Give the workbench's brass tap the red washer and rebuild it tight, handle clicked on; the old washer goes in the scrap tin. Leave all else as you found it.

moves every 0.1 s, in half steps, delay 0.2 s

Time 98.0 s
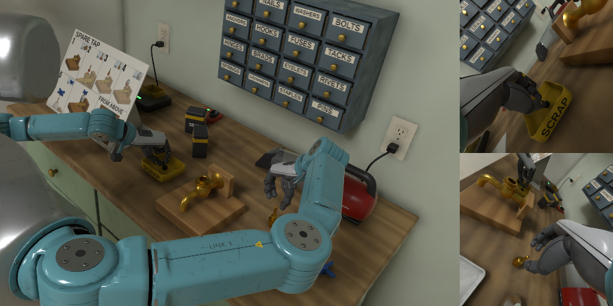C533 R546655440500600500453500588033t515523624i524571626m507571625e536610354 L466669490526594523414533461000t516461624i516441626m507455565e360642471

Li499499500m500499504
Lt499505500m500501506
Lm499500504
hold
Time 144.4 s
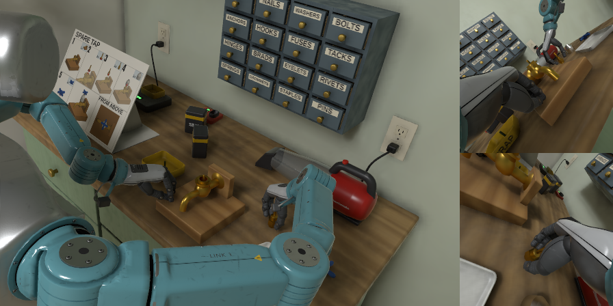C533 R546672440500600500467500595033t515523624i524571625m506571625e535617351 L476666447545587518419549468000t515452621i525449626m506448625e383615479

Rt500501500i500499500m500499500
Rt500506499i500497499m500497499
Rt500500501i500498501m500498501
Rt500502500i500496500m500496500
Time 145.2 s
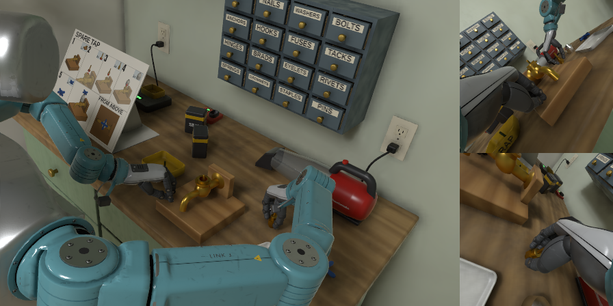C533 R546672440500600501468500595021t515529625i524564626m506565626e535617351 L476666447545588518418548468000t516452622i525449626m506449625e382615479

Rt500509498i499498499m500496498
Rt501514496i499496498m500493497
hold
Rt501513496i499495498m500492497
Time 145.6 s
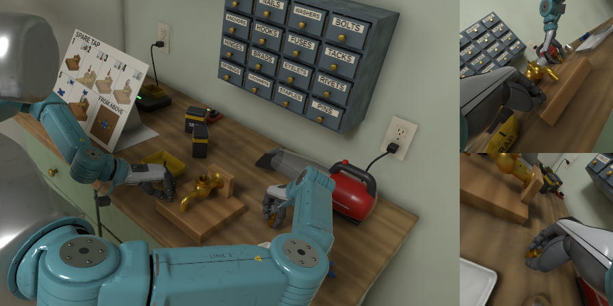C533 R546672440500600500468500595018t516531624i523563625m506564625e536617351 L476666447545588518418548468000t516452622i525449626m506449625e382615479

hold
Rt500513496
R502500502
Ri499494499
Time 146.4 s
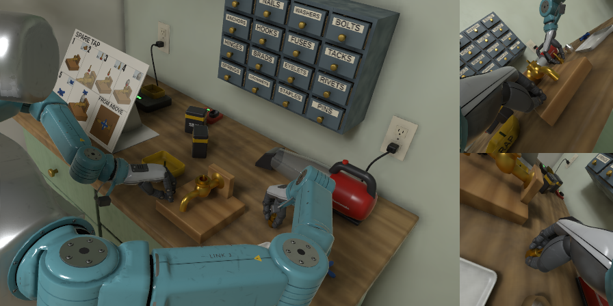C533 R546672440500600500468500595017t516531624i523562625m506564625e535617351 L476666447545588518418548468000t516452622i525449626m506449625e382615479

R502478500
R502460500t500515495i499494498m500490496 L498516502
R500452500t500516495
R500466502
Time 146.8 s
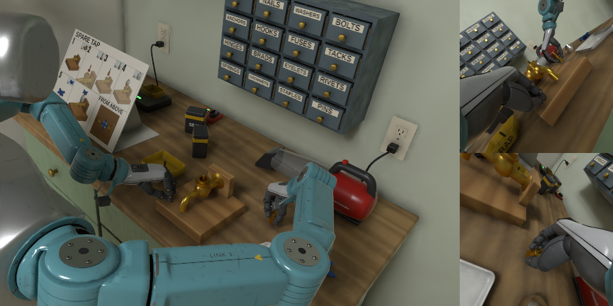C533 R547668440500600500468500595016t516532624i523562625m506564626e536615351 L476666447545588518418548468000t516452622i525449626m506449625e382615479

Ri499493498
hold
hold
R468472506498470500500e496484520
R435440512498440500500e490472541
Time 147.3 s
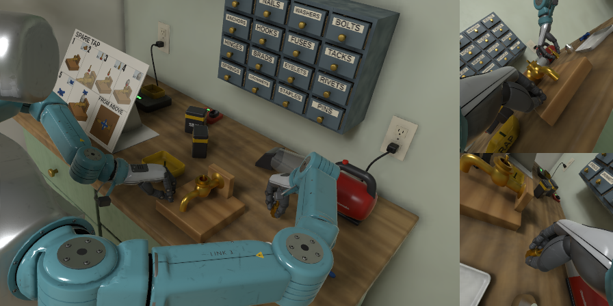C533 R546663440500600500468500595016t516532624i523562625m506564626e536613350 L476666447545587518418548468000t516452622i525449626m506449625e382615479

R418424515500428500500t499516495e484472552
R418426513500426502500e476470561
R418428513500426502500
R416430515500426500500
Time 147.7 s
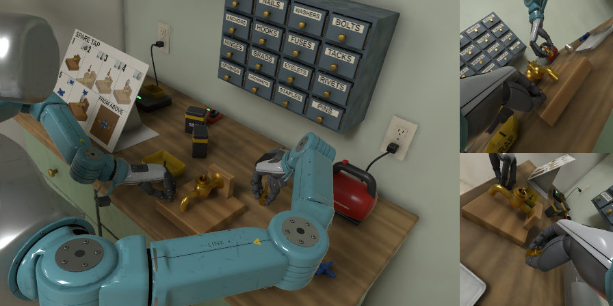C533 R531650442500600500428500569016t516532624i523562625m506564626e533607360 L476666447545588518418548468000t516452622i525449626m506449625e382615479

R410444516498424500500
R403460516498424500500
R395484517498426502500
R402500514500432502500
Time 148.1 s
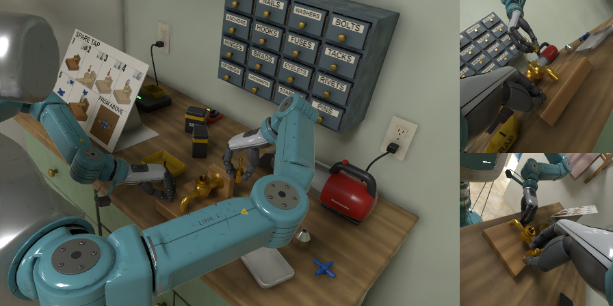C533 R512638445500600500402500521016t515532624i523561625m506564626e524602377 L476666447545587518418548468000t516452621i525449626m506449625e383615479

R437506509500456500500e460496541
R479504504e485492515
hold
hold
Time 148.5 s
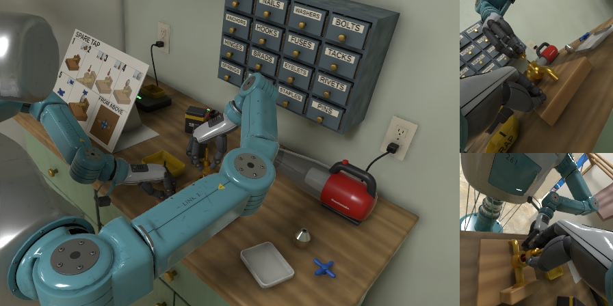C533 R498638447500600500401500488016t515532624i523561625m506564626e515601386 L476666447545587518418548468000t516452622i525449626m506449625e383615479

R502504500
R502510498
R502514500
R500514502
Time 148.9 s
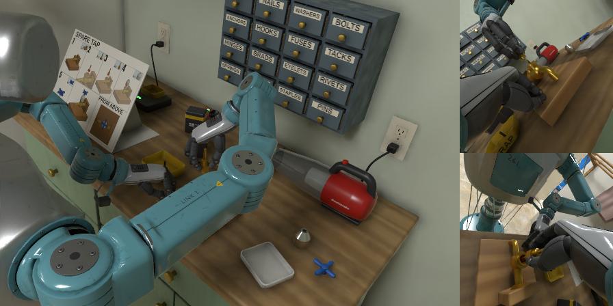C533 R499639447500600500401500489016t515532624i523561625m506564626e516601385 L476666447545587518418548468000t516452621i525449626m506449625e382615479

R500516502
R500520500
R502520500
R502514500
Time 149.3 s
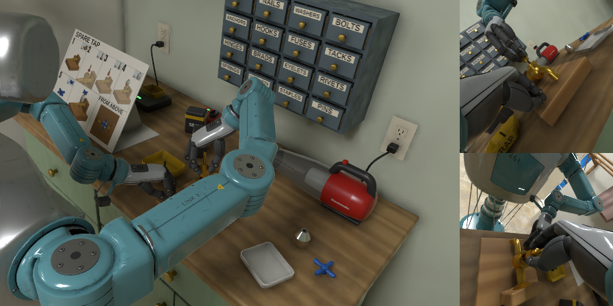C533 R499642447500600500401500489016t515532624i523561625m506564626e516603385 L476666447545587518418548468000t516452621i525449626m506449625e382615479

R502508502
Rt499516495
hold
hold
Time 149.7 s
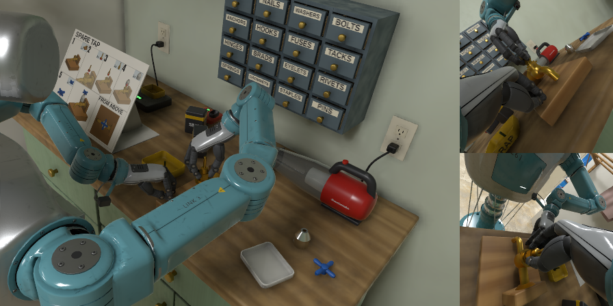C533 R499644447500600500401500489016t515532624i523561625m506564625e516604385 L476666447545587518418548468000t516452621i525449626m506449625e382615479

R500504502500546500500
R500504502500592500500e575508414
R500504502500612500500
R500504502500614500500
R502504502500608502500
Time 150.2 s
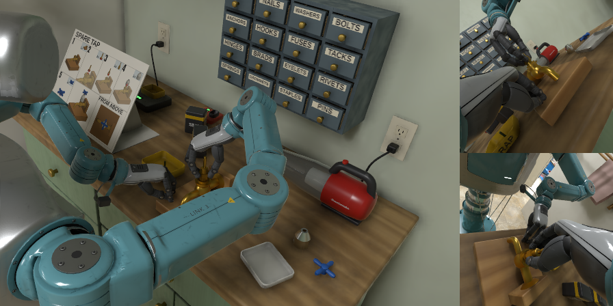C533 R498644447501600500408501540016t515532624i523561625m506564625e527605372 L476666447545587518418548468000t516452621i525449626m506448625e382615479

R502504502502600502500
R502504502502594500500e516462458
R504504503500592500500
R504504503500594502500e498476498
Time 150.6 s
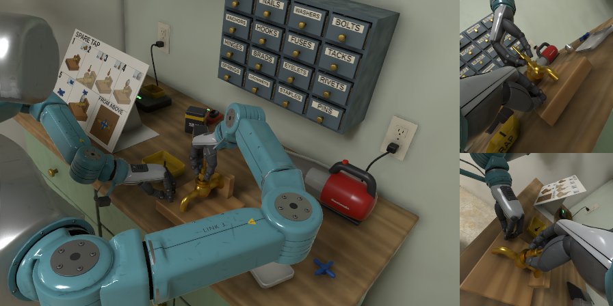C533 R498644447501600500459501591016t515532624i523561625m506564625e534600359 L476666447545587518418549468000t516452621i525449626m506449625e382615479

R504504503500598500500
R504504503500602500500
R504504503500608500500
R506504503500612500500e456478571
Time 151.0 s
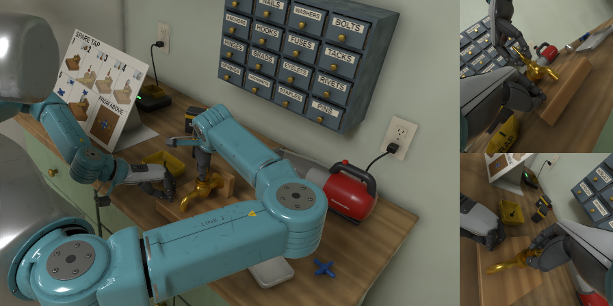C533 R497644448500600500519501598016t515532624i523561625m506564625e531595363 L476666447545587518418548468000t516452621i525449626m506449625e383615479

R506504501498614498500
R506504501498614498500e435490583
R506504501498614500500e429480576
R504504499498614500500e418460570
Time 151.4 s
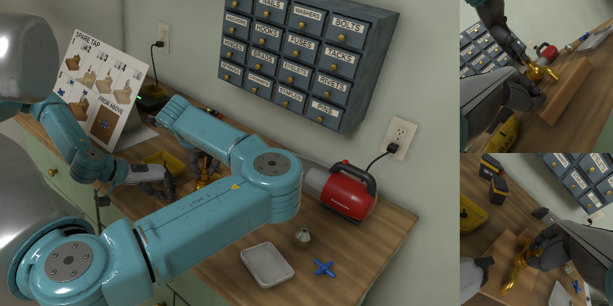C533 R498644448499600500589501545016t515531624i523561625m506564625e521591379 L476666447545587518418549468000t516452621i525449626m506448625e383615479

R505504497496614497500e409450562 Le498506500
R504502499498614498500t498517494i499495498 Le502500500
R504502499500614500500
R505504497498608502500t498514495i500496498m500492497e433524544
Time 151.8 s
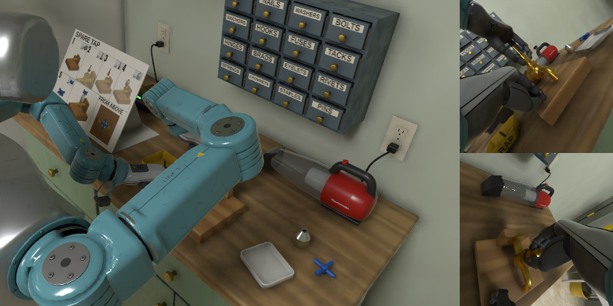C533 R498644448500600500596500474016t515531624i523561625m506564625e503585392 L476666447545587518418548468000t516452621i525449626m506448625e383615479

R501504496498570500500t500506499i500499500m500497499
R498502498500528500500t501501500i500501501m500501500
R500502498t501499500i500502501m500502500
Rt500499500i500503500m500503500
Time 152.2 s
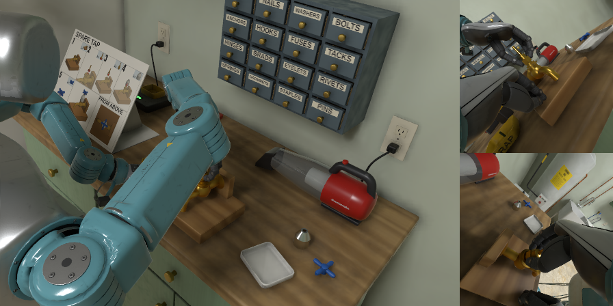C533 R499644448500600500563500422017t515530624i524560625m506564625e494588398 L476666447545587518418548468000t516452621i525449626m506449625e383614479

Rt500499500i500503500m500503500
Rt500496500i499506500m500505500
Rt500495499i500507500
Ri500505500
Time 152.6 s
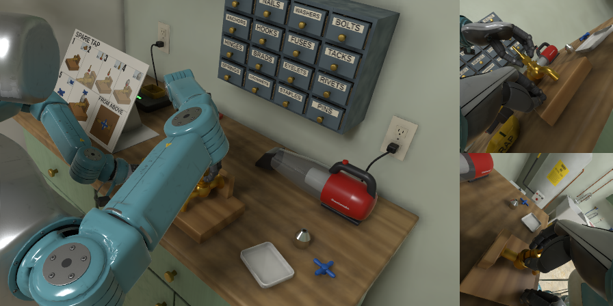C533 R499644448500600500562500422023t516527625i524564625m506567625e494589398 L476666447545587518418548468000t516452621i525449626m506449625e383614479

Rt500499500
R502502502500496500500t500498500i500503500m500502500
R502502502500462500500t500497500i500504500m500504500e525496488
R500500502500422500500i500504500e553490469
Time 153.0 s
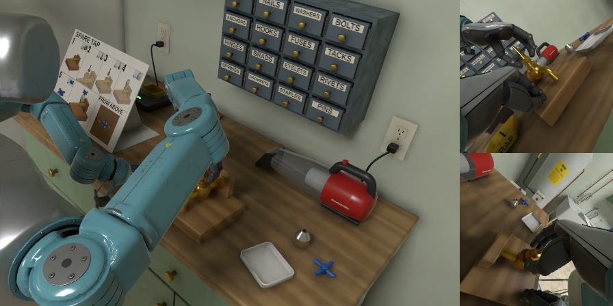C533 R499644448499600500562500422032t515523624i524569625m506570625e494589398 L476666447545587518418548468000t516452621i525449626m506449625e383614479

R500500500500400500500e558470460
R500500500500396500500
R500500500500398500500
R500502502500398502500
